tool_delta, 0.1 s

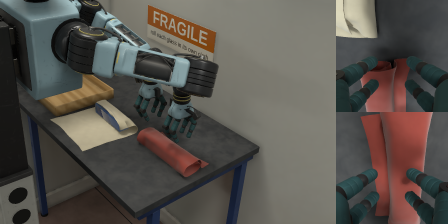R 79 804 1236, 1 100 0, -78 1 -62, 37, tips 18 -27 131, 19 27 131, -19 27 131, -19 -27 131. L -27 803 1369, 1 100 1, 78 -2 62, 37, tips 19 27 131, 19 -27 131, -19 -27 131, -19 27 131. Base. Camera 896, 2 50 87, 100 -5 0

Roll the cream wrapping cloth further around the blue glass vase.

R446547502499500500500t500500500i500501500m500501500r500500500 L555453501502500500501t500501500i500499500m500499500r500501500 B500500500
